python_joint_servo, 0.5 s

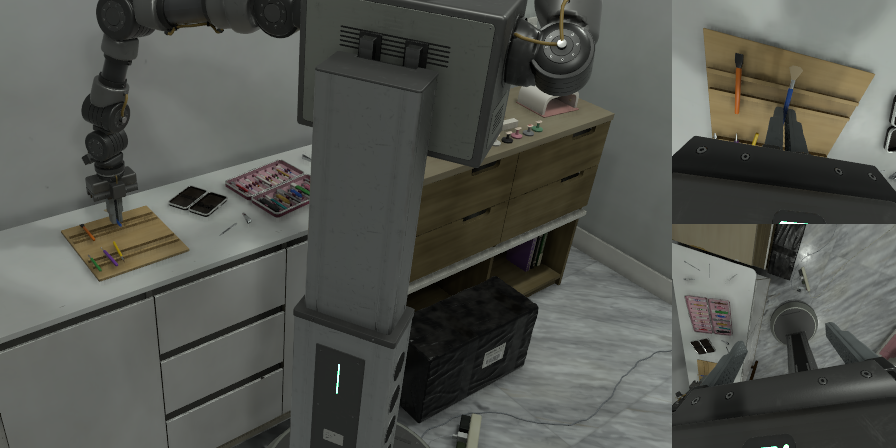R joints 140 -10 -132 102 -31 39 -156, 456 15 1273, 0 0 -100, 0 -100 0, 110. L joints 1 82 -101 75 10 6 -26, 29 698 819, 0 0 -100, 88 -48 0, 5. Torso joints 925. Base. Camera -1187 -377 1828, 78 31 -54, 41 -91 6
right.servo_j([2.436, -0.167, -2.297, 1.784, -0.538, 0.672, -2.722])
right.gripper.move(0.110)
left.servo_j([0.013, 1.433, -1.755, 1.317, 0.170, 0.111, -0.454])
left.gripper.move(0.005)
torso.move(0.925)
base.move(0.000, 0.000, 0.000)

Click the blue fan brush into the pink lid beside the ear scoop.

left.servo_j([0.249, 1.478, -1.581, 1.555, -0.239, -0.077, -0.446])
left.gripper.move(0.000)
